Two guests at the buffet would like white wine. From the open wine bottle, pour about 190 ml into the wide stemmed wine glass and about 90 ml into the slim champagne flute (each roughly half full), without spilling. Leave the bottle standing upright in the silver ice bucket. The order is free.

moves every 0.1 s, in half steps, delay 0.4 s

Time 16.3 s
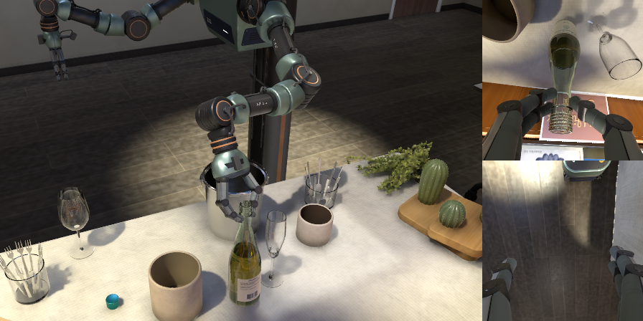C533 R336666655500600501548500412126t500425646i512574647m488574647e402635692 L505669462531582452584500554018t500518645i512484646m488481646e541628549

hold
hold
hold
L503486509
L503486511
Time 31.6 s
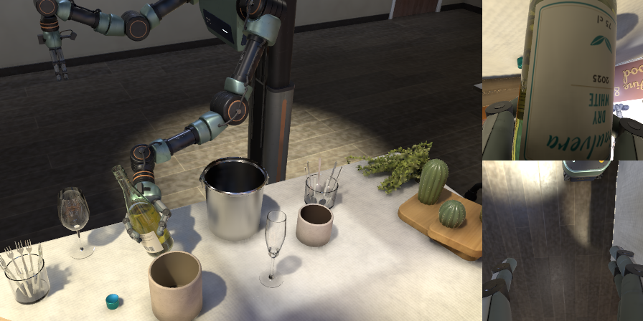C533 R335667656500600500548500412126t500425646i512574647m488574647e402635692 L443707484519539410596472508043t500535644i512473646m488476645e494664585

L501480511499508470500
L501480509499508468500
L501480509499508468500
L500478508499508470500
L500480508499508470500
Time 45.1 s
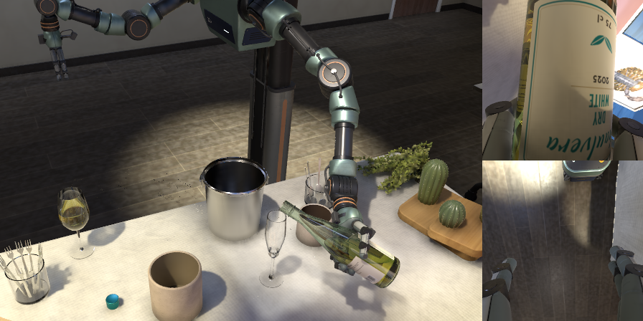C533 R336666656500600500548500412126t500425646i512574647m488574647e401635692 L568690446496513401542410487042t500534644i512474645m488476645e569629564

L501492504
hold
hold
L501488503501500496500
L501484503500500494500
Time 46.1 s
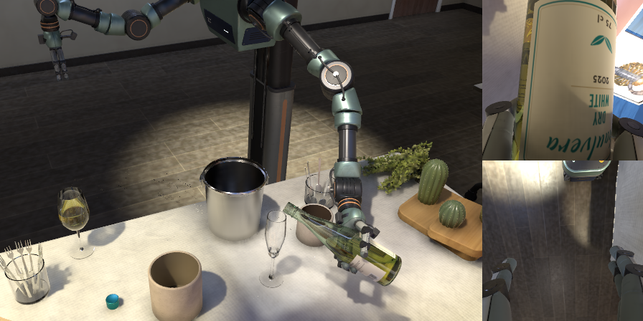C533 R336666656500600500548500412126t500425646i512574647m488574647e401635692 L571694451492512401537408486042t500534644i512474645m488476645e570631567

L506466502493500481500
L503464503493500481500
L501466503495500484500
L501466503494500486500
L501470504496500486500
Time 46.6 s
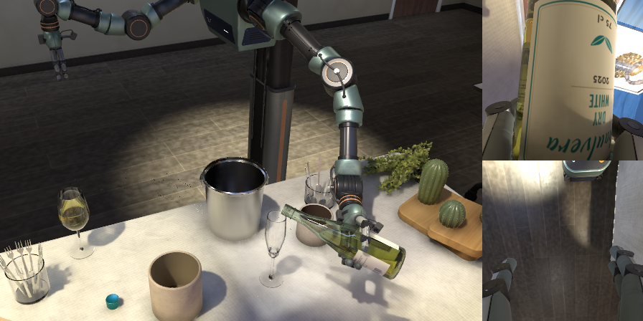C533 R336667656500600500548500412126t500425646i512574647m488574647e402635692 L571689450494508400524403491042t500534644i512474645m488476645e571628566

L501476504499500491500
L501480504498500493500
L501486504
L501488504501500498500
hold
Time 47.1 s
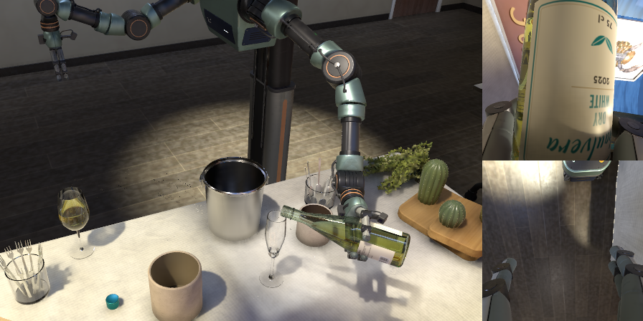C533 R336667656500600500548500412126t500425646i512574647m488574647e402635692 L572682450494502400509400497042t500534644i512474645m488476645e572622563

hold
L501492504
hold
hold
hold
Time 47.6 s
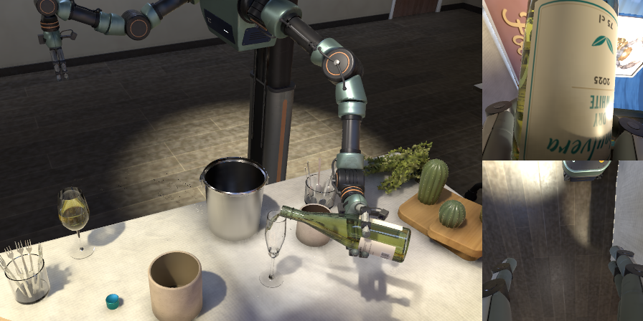C533 R336667656500600500548500412126t500425646i512574647m488574647e402635692 L572680450495501400506400499042t500534644i512474645m488476645e572620563

L501492504501500498500
L501490504
hold
hold
hold
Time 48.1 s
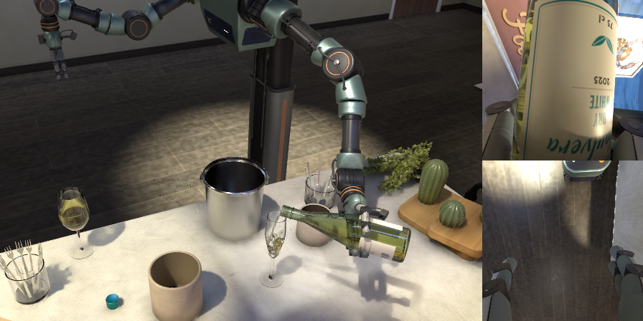C533 R336667656500600500548500412126t500425646i512574647m488574647e402635692 L572680450495501400506400499042t500534644i512474645m488476645e572620563

L499492504503500499500
hold
hold
hold
L501490504
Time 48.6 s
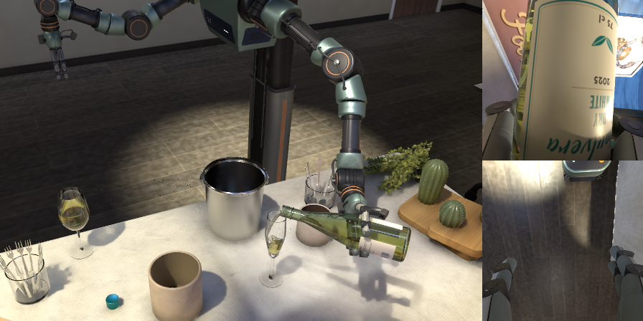C533 R336667656500600500548500412126t500425646i512574647m488574647e402635692 L572679450495500400505400499042t500534644i512474645m488476645e572620563

hold
hold
L501492503501500498500
hold
L501492504
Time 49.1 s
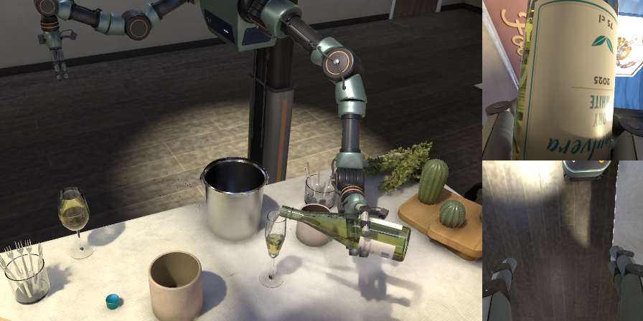C533 R336667656500600500548500412126t500425646i512574647m488574647e402635692 L572679450495501400505400499042t500534644i512474645m488476645e572619562

hold
L501490504
hold
hold
hold
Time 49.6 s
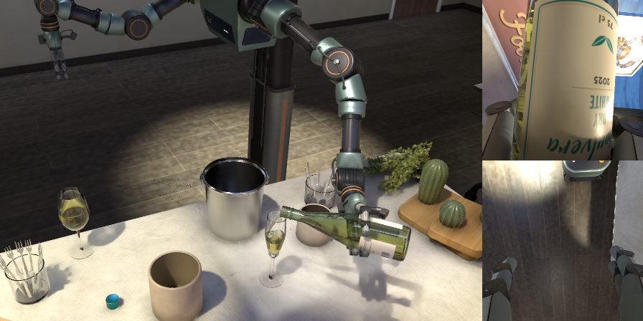C533 R336667656500600500548500412126t500425646i512574647m488574647e402635692 L572679450495500400504400499042t500534644i512474645m488476645e572619562

hold
L501490504501500498500
hold
hold
L499492504
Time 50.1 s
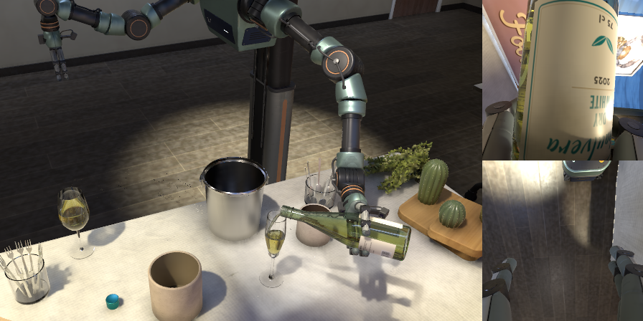C533 R336667656500600500548500412126t500425646i512574647m488574647e402635692 L572679450495500400504400499042t500534644i512474645m488476645e572619562

L499494504502500501500
L501504504504500508500
L503518503508500515500
L501532504512500523500
L496540505514500529500
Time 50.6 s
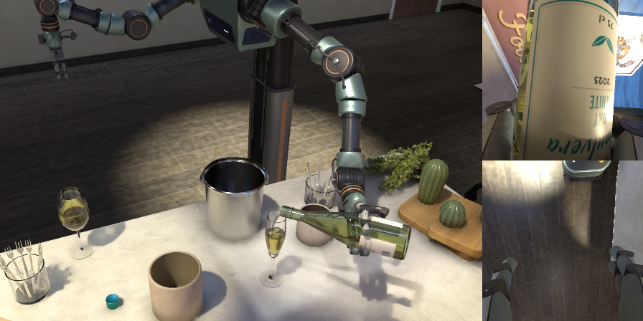C533 R336667656500600500548500412126t500425646i512574647m488574647e402635692 L572679450495500400503400500042t500534644i512474645m488476645e572619562

L493540508516500535500
L491532510516500530500
L493516508509500518500
L496500505505500506500
hold
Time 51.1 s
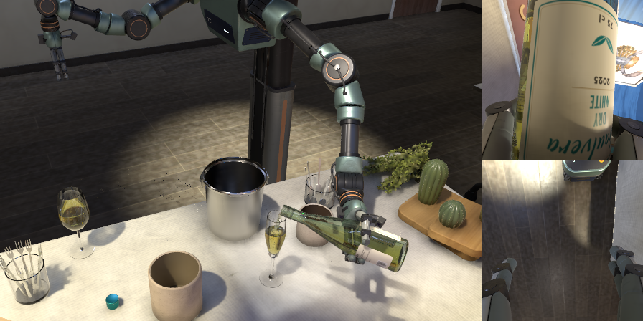C533 R336666656500600500548500412126t500425646i512574647m488574647e402635692 L572687450494506400520402493042t500534644i512474645m488476645e571627565

hold
hold
hold
L501492503501500498500
hold
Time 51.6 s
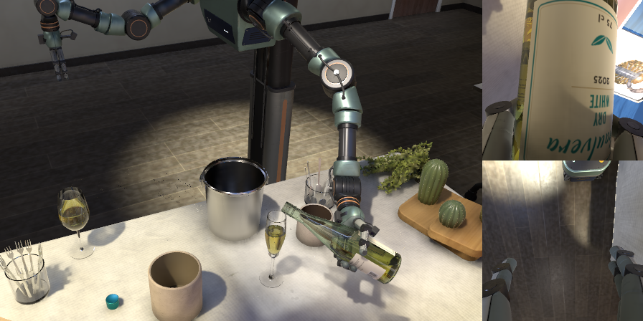C533 R336667656500600500548500412126t500425646i512574647m488574647e401635692 L570692451493511401535407487042t500533644i512474645m488476645e571630566

hold
hold
hold
hold
hold
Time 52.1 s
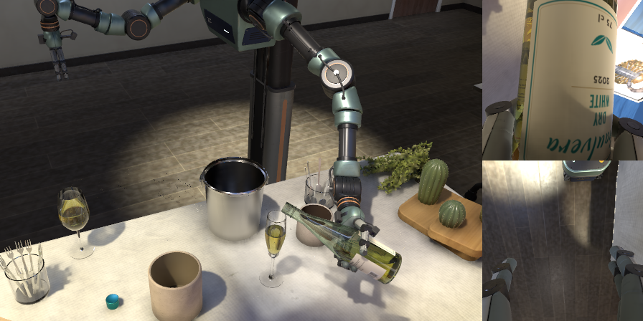C533 R336666656500600500548500412126t500425646i512574647m488574647e401635692 L570692450493511401535407487042t500533644i512474645m488476645e571630566

hold
L501492504i500516494m500510499
hold
L501492504
hold
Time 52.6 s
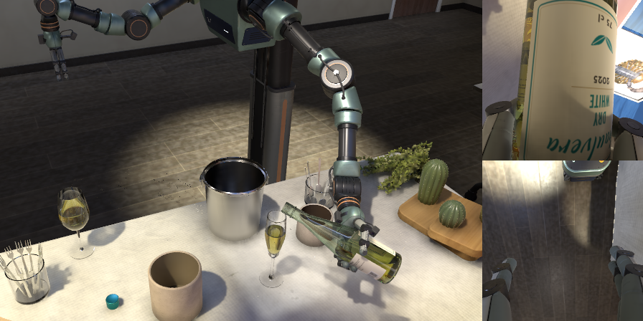C533 R336667656500600500548500412126t500425646i512574647m488574647e402635692 L570692451493511401535407487042t500533644i512474645m488476645e570630566

hold
hold
hold
hold
hold
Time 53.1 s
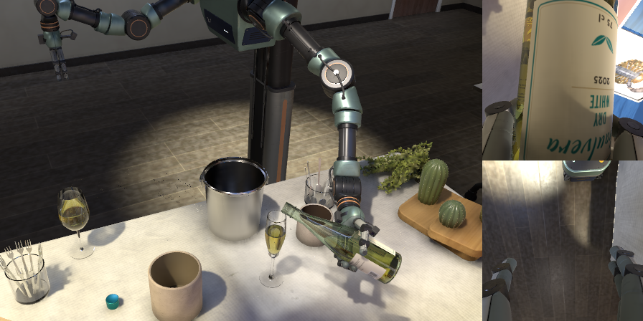C533 R336667656500600500548500412126t500425646i512574647m488574647e402635692 L570692451493511401535407487042t500533644i512474645m488475645e571630566

hold
hold
hold
hold
hold
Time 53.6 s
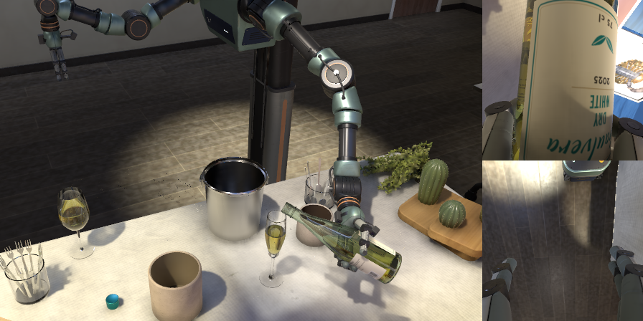C533 R336667656500600500548500412126t500425646i512574647m488574647e402635692 L570692451493511401535407487042t500533644i512474645m488475645e571630566

hold
hold
hold
hold
hold
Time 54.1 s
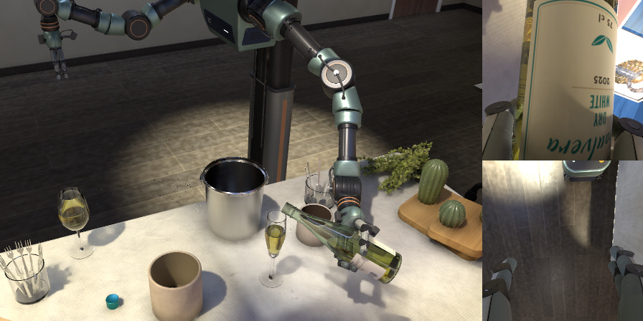C533 R336667656500600500548500412126t500425646i512574647m488574647e402635692 L570692451493511401535407487042t500533644i512474645m488475645e571630566

hold
hold
hold
hold
L496482492501498503500
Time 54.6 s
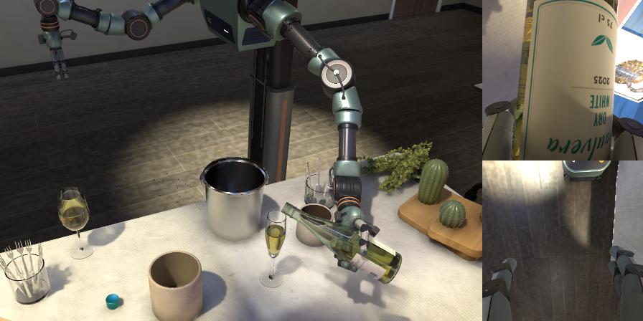C533 R336667656500600500548500412126t500425646i512574647m488574647e401635692 L570692451493511401535407487042t500533644i512474645m488475645e571630566

L492472479501494504500
L486460464502490507500
L479452454503488511500
L467440444501486517500
L458434439502482520500
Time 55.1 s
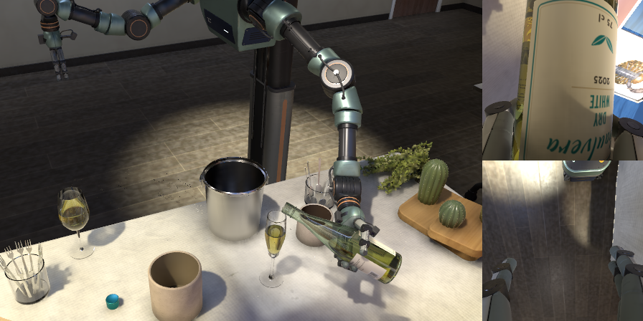C533 R336666656500600500548500412126t500425646i512574647m488574647e401635692 L570692450493511401536407487042t500533644i512474645m488475645e570630566

L448432444502478521500
L437434453501478523500
L427440466501478523500
L421444484499478523500
L411452502500480525500
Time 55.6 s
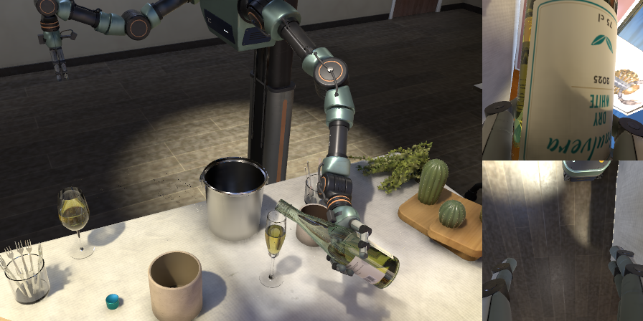C533 R336666656500600500548500412126t500425646i512574647m488574647e401635692 L563680435505511401549413492042t500533644i512474645m488475645e564627559

L407460515501480523500
L407468529499482523500
L407474542499484523500
L413480550500486519500
L415484557500486519500
